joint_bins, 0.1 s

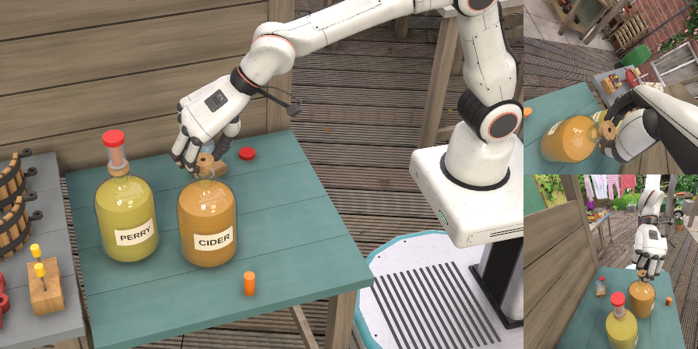R joints -2 14 92 -11 37 -34, 739 18 283, 13 -26 -96, 93 37 2, 38, tips 22 36 176, 34 96 178, 9 96 178, -14 60 80, -31 59 72. Torso joints 410. Camera 908 1170 1266, -19 -72 -66, -97 25 0

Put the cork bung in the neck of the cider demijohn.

128 128 129 129 126 128 44 128 128 128 128 128 128 128 128 128 128 128 128 128 128 128 128
